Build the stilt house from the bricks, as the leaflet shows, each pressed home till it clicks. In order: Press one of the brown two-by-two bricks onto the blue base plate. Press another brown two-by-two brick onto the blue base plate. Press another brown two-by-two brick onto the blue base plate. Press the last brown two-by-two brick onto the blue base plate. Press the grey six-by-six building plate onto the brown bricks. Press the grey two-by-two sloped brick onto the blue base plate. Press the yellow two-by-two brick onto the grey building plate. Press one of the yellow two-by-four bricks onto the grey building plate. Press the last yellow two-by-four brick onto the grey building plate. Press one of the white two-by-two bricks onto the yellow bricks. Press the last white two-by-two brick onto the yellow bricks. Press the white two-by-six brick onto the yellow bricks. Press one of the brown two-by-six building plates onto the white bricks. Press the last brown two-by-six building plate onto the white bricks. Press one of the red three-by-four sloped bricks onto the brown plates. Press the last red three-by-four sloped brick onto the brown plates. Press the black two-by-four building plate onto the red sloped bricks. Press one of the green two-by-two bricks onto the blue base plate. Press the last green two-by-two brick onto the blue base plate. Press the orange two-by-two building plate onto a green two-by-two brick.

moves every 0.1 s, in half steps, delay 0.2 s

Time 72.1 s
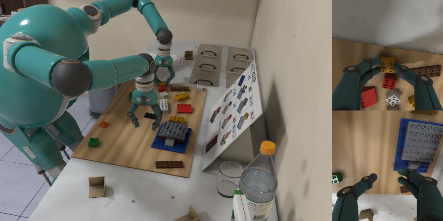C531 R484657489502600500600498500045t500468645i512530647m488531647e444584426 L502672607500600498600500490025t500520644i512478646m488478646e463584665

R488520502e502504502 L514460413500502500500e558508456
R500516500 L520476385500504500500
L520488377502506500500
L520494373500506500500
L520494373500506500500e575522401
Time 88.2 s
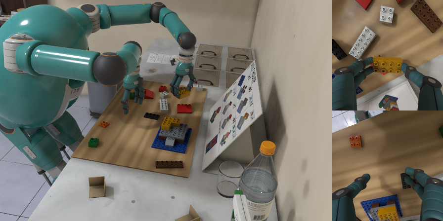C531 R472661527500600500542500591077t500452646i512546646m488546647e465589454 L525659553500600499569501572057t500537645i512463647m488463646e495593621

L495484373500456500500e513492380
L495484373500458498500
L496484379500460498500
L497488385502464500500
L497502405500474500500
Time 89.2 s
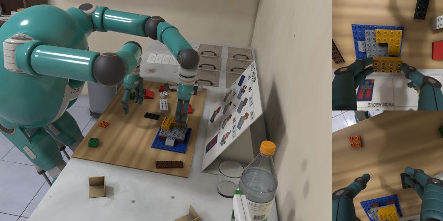C531 R473661527500600500542500591077t500452646i512546646m488546647e465589454 L523657503500600501523499597057t500537645i512463647m488463646e493594571

L500500500
hold
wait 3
Rt500509500i500491500m500492500 L502504502498500498500
Rt500512500i500488500m500488500 L502510502495498497500
L502516502
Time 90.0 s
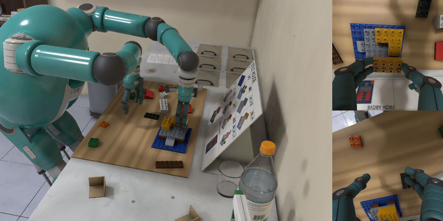C531 R473661527500600500542500591074t500454646i512545646m488545647e465589454 L523658503500600500523500597057t500537645i512463647m488463646e493595571

Rt500507499 L498520500
Rt500502500 L498520500
Rt500509498i500493499m500493499 L498518498
Rt500501500i500499500m500499500 L498512498
Rt500499500 L498508498
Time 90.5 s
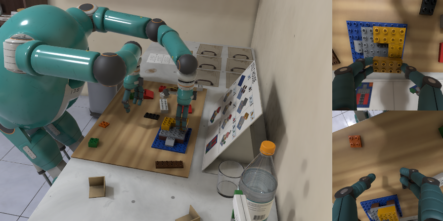C531 R473661527500600500542500591053t500465645i512534646m488535647e465589454 L524663503501600498522501597057t500537645i512463647m488463646e494597573

L500504502
L501504506
Ri500501500 L501504504
L500504498
L499512496
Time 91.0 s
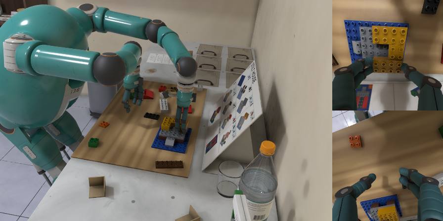C531 R473661527500600500542500591051t500465645i512533646m488533647e465589454 L523664503501600498523502597057t500537645i512462647m488463646e494598573

L500522498
L500532500
L500540500
hold
L498534500
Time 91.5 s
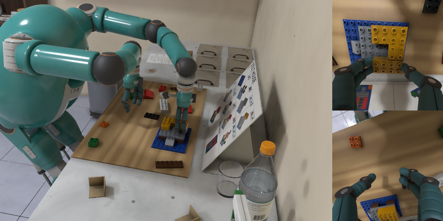C531 R472661527500600500542500591051t500465645i512534646m488533647e465589454 L523665503502600498522502597057t500537645i512463646m488463646e494599572

hold
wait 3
R506500497
hold
R506500497
hold
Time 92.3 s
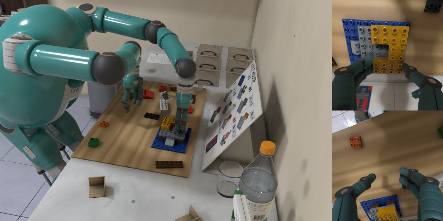C531 R472661527500600500542500591051t500465645i512534646m488533647e465589454 L523666503502600497522502597057t500538645i512464646m488464646e494599573

hold
L500514500t500474494i500519497m500519497
L500500500t500491499i500507500m500507500
L500498500t500501500i500499500m500499500
L500494500t500502500i500498500m500498500
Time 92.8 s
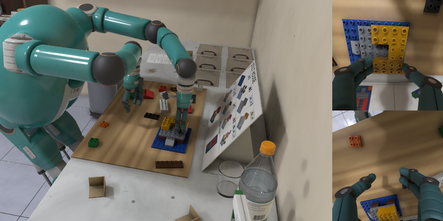C531 R473661527500600500542500591051t500465645i512534646m488533647e465589453 L523665503501600498522502597058t500538645i512463646m488463646e494599573

L500478500t500503500i500497500m500497500
L501460506t500503500i500497500m500496500
L510456539t500507500i500492500m500492500
L521462578i500493500
L530480609500498502500i500495500
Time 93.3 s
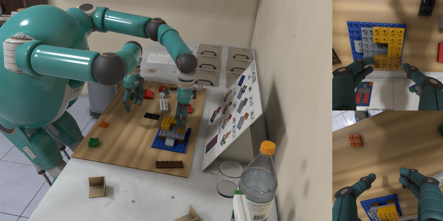C531 R473661526500600500542500591051t500465645i512534646m488533647e465589453 L524659506502600498523501597068t500543645i512458646m488458646e495595576

R501500504 L532500622500496502500m500498500
R506490513500502500500 L533510628502494502500
R517480528500506500500 L533508628
R533484555500514500500 L531508629502496502500
R550496583500522500500 L531508629500496502500
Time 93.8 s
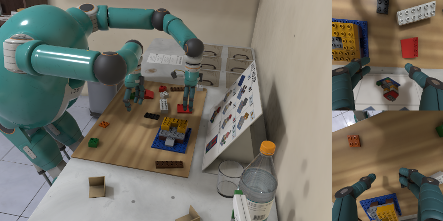C531 R475659530500600500544500590051t500465645i512534646m488533647e466588456 L533657538501600499519501598077t500547645i512454646m488454646e498593605

R561506601500528500500 L533510628500496502500
R566510609500532500500e519508616 L533508630502494500500
R566510609500534498500 L533508626
R564510609500534498500 L533508626502496502500
R561512601500532500500 L530510621500496502500
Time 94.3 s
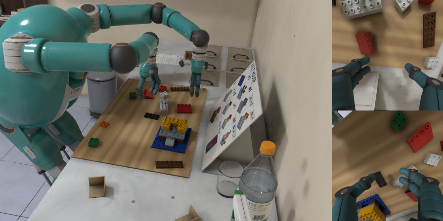C531 R491660555499600500566501575051t500465645i512534646m488533647e471590484 L541659572501600499515500599077t500547645i512454646m488453646e492592629

R558514596502530500500 L529508613500496502500
R550520581502522498500 L524516595
R539526565500512498500 L519524578502498500500
R525530539500506498500 L512528547
R510528514 L505528519
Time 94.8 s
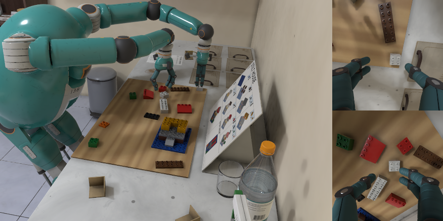C531 R504664579499600499581501559052t500465645i512534646m488533647e465597517 L549663600500600500513500599077t500547645i512454646m488453646e487593641

R504520501 L500520502
L500510498
R500502500
hold
hold
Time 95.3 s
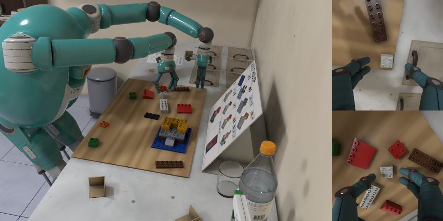C531 R506668581500600500582500558052t500465645i512534646m488533647e463600520 L549667603500600500512500599077t500547645i512454646m488453646e487595641

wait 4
R498500502
hold
R498500500
hold
hold
R498522500500502498500t500502500i500498500m500498500 Lt500497500i500503500m500503500
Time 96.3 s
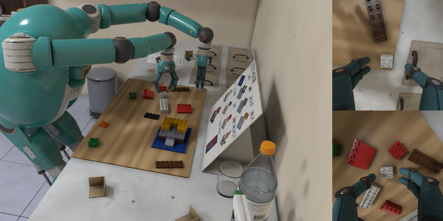C531 R505668581500600500582500558052t500465645i512534646m488533647e463600520 L549667602500600500512500599077t500547645i512454646m488453646e487595641

R498538498499502496500t500511500i500489500m500489500 Lt500489500i500511500m500511500
R498534498499502496500t500512500i500488500m500488500 Lt500496500i500503500m500504500
R502518500t500512500i500488500m500488500 Lt500486499i500511500m500511500
R500508500t500503499i500498499m500497499 Lt500495500i500505500m500505500
R500502500t500512496i500491497m500490497 Lm500505500
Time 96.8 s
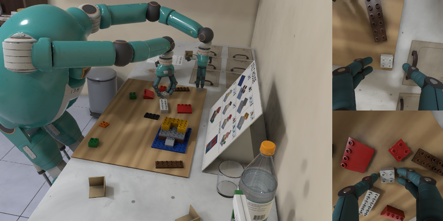C531 R505674581502600499582499557030t500476645i512523646m488523647e463603520 L549667602500600500512500599062t500540645i512460647m488460646e487595641

Rt500523490i500483494m500482494 Lt500493499i500506499m500506499
Rt500529487i500478492m500477492 Lt500482496i500514498m500514498
Lt500501500i500501500m500501500
Rt500528487i500478492m500477491 Li500497501m500497501
R500496500
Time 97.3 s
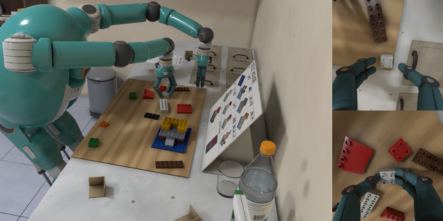C531 R505674581502600499582499557025t500479644i512521645m488521646e463604520 L549667602500600500512500599036t500525643i512472645m488472645e487595641

R500486500
R500466500e507474495
R501448494500498500500e512462484 Lm500499500e502492500
R509446458500492500500e526460447
R519452420500486500500
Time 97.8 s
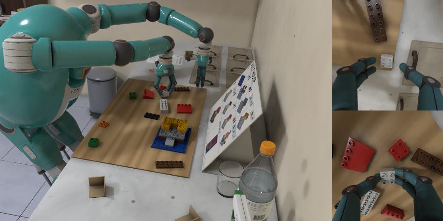C531 R505670581502600499582499557025t500479644i512521646m488521646e464599518 L549667602500600500512500599051t500535645i512467647m488467647e487595641

R525466393500476502500
R526478384500468502500
R527484380500464502500
R527486380500464502500e505486394
R527486382500464502500e498486403
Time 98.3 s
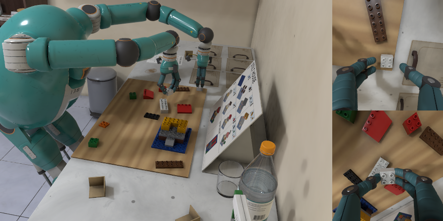C531 R511660556502600500569499572025t500479644i512521646m488521646e471593490 L549667602500600500512500599052t500535645i512467647m488466647e487594641

R527484380500464502500e493488410
R527486380498464502500
R527484382498464502500
R524488387500466502500
R523492393500470500500
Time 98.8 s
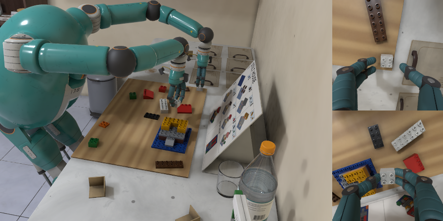C531 R518656524501600500541499591025t500479644i512521646m488521646e469590465 L549667602500600500512500599052t500535645i512467647m488466647e487594641

R520504412498480500500e485496456
R516516435498490500500
R509522466
R502524488
R500514500
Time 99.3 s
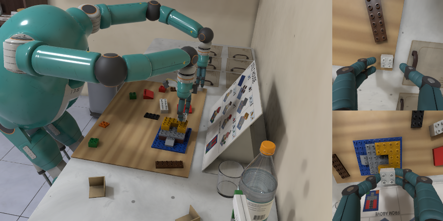C531 R523656501500600500523500597025t500479644i512521646m488521646e465591454 L549667603500600500512500599052t500535645i512467647m488466647e487594641

hold
hold
R500500500
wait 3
R498504500502498498500 L500498498
R496508499503498495500 L501498494498502498500
R496508499
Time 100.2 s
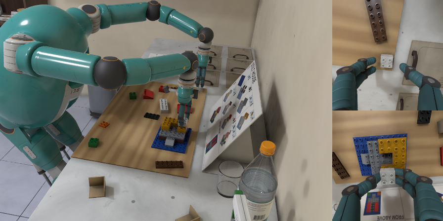C531 R523659500500600500523500597025t500479644i512521646m488521646e465592453 L549667603500600500512500599052t500535645i512467647m488466647e487594641

R498506500502500498500 L500500498500500500500
R498504500
R498504500
R502504498
R503502495
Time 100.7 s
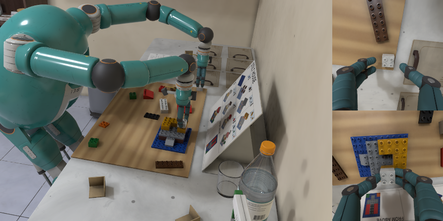C531 R522661500503600502522498597025t500479644i512521646m488521646e464593451 L549667602500600500513500599052t500535645i512467647m488466647e487594641

R504502499
R505502503
R501502504
R496504501
R496508499
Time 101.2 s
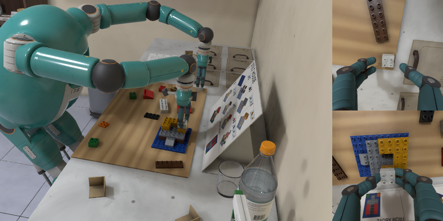C531 R523661500503600502522498597025t500479644i512521646m488521646e464593452 L549667602501600500513500599052t500535645i512467647m488466647e487594641

R498514498
R498520498
R498524498
R498520498
hold
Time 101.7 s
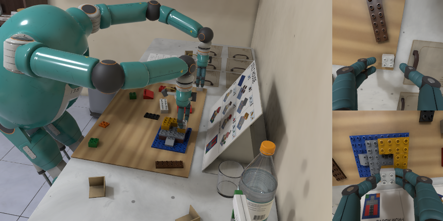C531 R523662500504600502522497597025t500479644i512521646m488521646e464594452 L549667602501600500513500599052t500535645i512467647m488466647e487594641

hold
hold
hold
L504500499
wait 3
R498510498t500515495i500489497m500488497 L504522499t500492500i500509500m500508500
